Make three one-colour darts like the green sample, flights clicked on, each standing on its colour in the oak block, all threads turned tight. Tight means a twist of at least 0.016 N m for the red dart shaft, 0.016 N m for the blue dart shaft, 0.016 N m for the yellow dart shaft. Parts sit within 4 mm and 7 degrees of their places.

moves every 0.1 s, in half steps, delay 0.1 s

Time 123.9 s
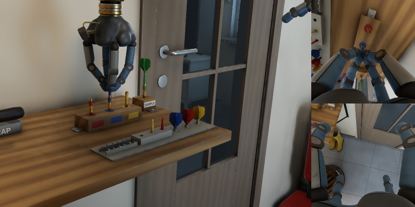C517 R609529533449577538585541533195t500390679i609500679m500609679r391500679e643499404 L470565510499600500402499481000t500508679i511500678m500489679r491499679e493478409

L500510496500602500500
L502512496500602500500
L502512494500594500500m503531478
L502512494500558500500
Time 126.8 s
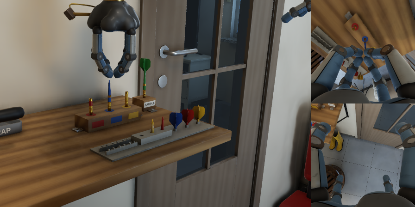C517 R609529533449577538585540533195t500390679i609500679m500609679r391500679e643500404 L474556508500600501418500557011t500516676i514500675m500486675r486500676e488478404

L552508467498410500500t500500501i500500501m500500501r501500500
L550514467500410500500t500497499i495500498m500505498r505500498
L548520467500412500500t500506503i508500504m500492504r491500505
L546524469498412500500
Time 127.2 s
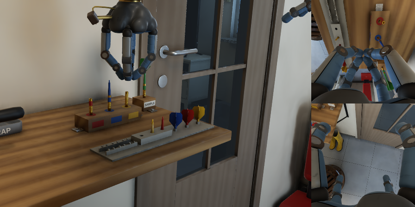C517 R609529533449577538585540533195t500390679i609500679m500609679r391500679e643500404 L484556501500600501400500494008t500515676i513500675m500487676r488500675e500486397

L546526471498410500500
L546524469498410500500t500502501
L546524469500412500500
L544528471500412502500
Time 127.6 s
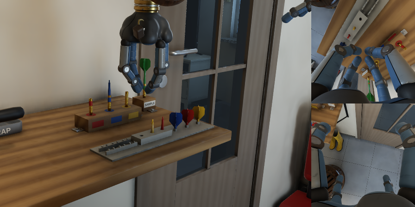C517 R609529533449577538585540533195t500390679i609500679m500609679r391500679e643500404 L494562494500600500427500432019t500519678i519500678m500481678r480500679e511492391

L540530473500414500500
L536530474500422500500
L526524480500440500500
L516516488500462500500
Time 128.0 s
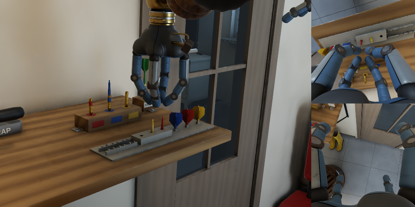C517 R609529533449577538585541533195t500390679i609500679m500609679r391500679e643500404 L503569489500600500482500402020t500520679i519500678m500480678r480500679e520495385

L510506494500482500500
L502500496500494500500
hold
hold
